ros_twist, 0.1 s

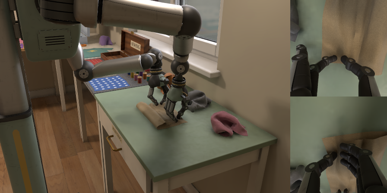R 527 -84 779, -3 1 -100, -100 2 3, 5, tips 0 -12 145, 23 12 146, 0 11 147, -23 10 146. L 530 89 777, 1 -20 -98, -100 -1 -1, 8, tips 0 14 143, 23 -85 142, 0 -11 144, -23 -86 141. Base. Camera -33 -996 1327, 38 84 -39, 91 -41 -1

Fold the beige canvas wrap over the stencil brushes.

right_twist: {linear: {x: -0.002, y: 0.002, z: 0.003}, angular: {x: 0.00, y: 0.00, z: 0.00}}
right_gripper: {position: 0.000}
right_thumb: {thumb_x: 0.000, thumb_y: 0.000, thumb_z: 0.000}
right_index: {index_x: 0.000, index_y: -0.014, index_z: 0.004}
right_middle: {middle_x: 0.000, middle_y: -0.013, middle_z: 0.004}
right_ring: {ring_x: 0.000, ring_y: -0.013, ring_z: 0.004}
left_twist: {linear: {x: -0.004, y: -0.004, z: 0.000}, angular: {x: 0.00, y: 0.00, z: 0.00}}
left_gripper: {position: 0.003}
left_thumb: {thumb_x: 0.000, thumb_y: 0.000, thumb_z: 0.000}
left_index: {index_x: 0.000, index_y: 0.007, index_z: 0.012}
left_middle: {middle_x: 0.000, middle_y: 0.010, middle_z: -0.003}
left_ring: {ring_x: 0.000, ring_y: 0.019, ring_z: 0.006}
cmd_vel: {linear: {x: 0.000, y: 0.000}, angular: {z: 0.00}}
